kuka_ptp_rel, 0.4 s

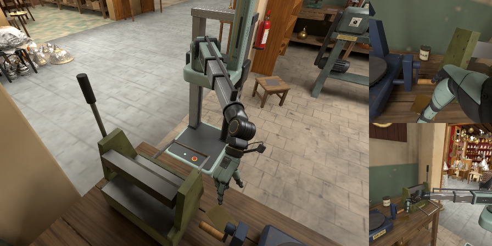R joints -38 89 138 188 -27 -54 76, 756 493 143, 14 35 -93, 93 -36 0, 65, tips 15 -10 124, 15 97 126, 6 44 75, -10 40 66. Torso joints 655. Camera 1136 544 781, -63 -41 -66, -54 84 0

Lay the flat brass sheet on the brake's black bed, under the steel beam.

PTP_REL {A1 0.51, A2 -3.73, A3 9.5, A4 8.8, A5 -1.00, A6 3.55, A7 1.58}
GRIP(58.9)
SET_thumb({thumb_x 0.1, thumb_y 3.8, thumb_z 0.5})
